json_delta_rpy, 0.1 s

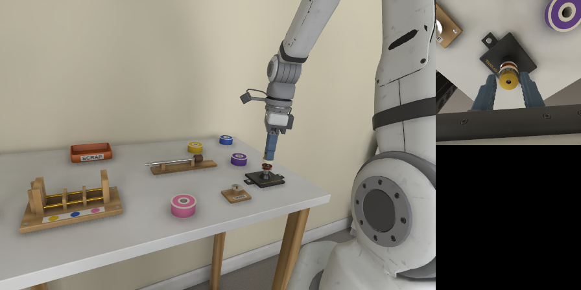R 326 -343 86, 0 0 -100, 40 -92 0, 34. Base. Camera 150 290 324, 45 -83 -34, -86 -50 9

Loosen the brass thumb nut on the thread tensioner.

{"arm": {"rotation": {"roll": 0.0, "pitch": 0.0, "yaw": -0.9}, "grip": 0.00}}
